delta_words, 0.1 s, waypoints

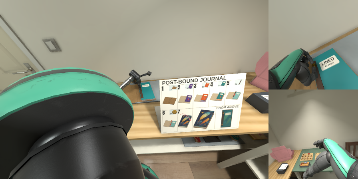R 513 -36 -268, 34 60 73, 94 -24 -24, 96, tips 15 -12 123, 21 106 124, 4 106 125, -13 107 122, -28 104 102. L 3 505 635, 12 99 8, 12 7 -99, 3, tips 18 -34 106, 18 -59 107, 7 -44 66, -10 -40 59, -21 -40 54. Base. Head 58 38. Camera 532, -5 65 75, 100 8 0

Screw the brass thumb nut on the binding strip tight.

R up 1 tipaway 0 L right 3 cw 37 tipright 1 close 2t500496498i501506498m500500498r500499499l500499499 B499500500 E499500
